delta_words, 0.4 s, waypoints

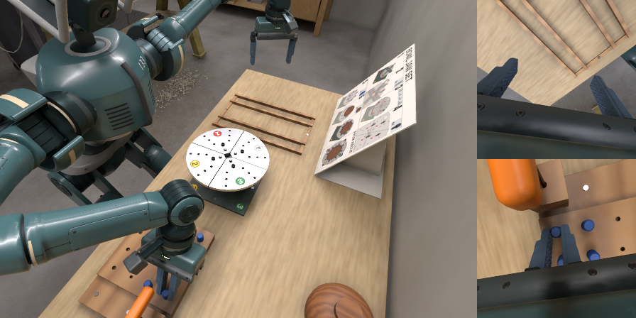R -114 571 158, -18 90 -41, -91 1 41, 14. L 122 414 796, 1 100 1, -99 1 -15, 106. Base. Camera 617, 4 75 67, 100 -5 0

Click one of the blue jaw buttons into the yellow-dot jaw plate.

R right 10 up 46 away 43 tipaway 0 close 14 L right 0
